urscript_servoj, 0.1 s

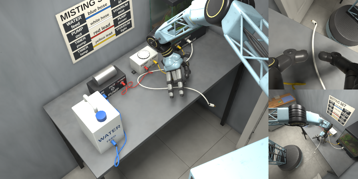R joints 14 87 28 59 127 -79 73, 744 -97 68, -47 -36 -81, -68 73 7, 21, tips 0 -23 157, 30 125 157, 0 21 160, -30 125 157. Torso joints 781. Camera -18 392 1106, 61 -17 -78, -36 -93 -8
servoj([0.2378, 1.5246, 0.4885, 1.0282, 2.2240, -1.3708, 1.2705])
rq_move(220)
set_thumb([0.000, -0.023, 0.157])
set_index([0.030, 0.125, 0.157])
set_middle([0.000, 0.021, 0.160])
set_ring([-0.030, 0.125, 0.157])
set_torso([0.781])

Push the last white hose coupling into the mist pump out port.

servoj([0.2426, 1.5251, 0.4850, 1.0410, 2.2188, -1.3589, 1.2753])
rq_move(219)
set_thumb([0.000, -0.024, 0.158])
set_middle([0.000, 0.022, 0.160])
